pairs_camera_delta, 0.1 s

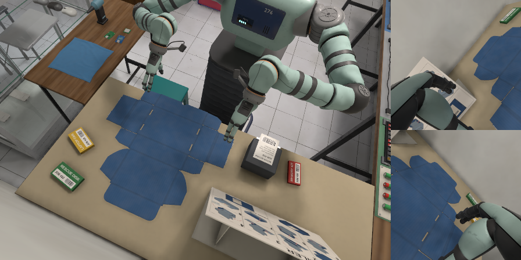R -157 -192 927, -9 46 88, -47 76 -44, 81, tips 13 -10 103, 18 89 104, 3 90 105. L 123 -10 770, -8 46 88, 47 -76 44, 81, tips 13 10 103, 18 -89 104, 3 -90 105. Base. Camera 905, 9 -46 -88

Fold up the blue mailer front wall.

R: position x=-2 y=+10 z=+18 rotation rx=-0.2 ry=+0.2 rz=-0.3 thumb thumb_x=+0 thumb_y=+0 thumb_z=+0 | L: position x=-2 y=+10 z=+18 rotation rx=+0.2 ry=+0.1 rz=+0.0 | base forward=+0 left=+0 turn_left=+0.0
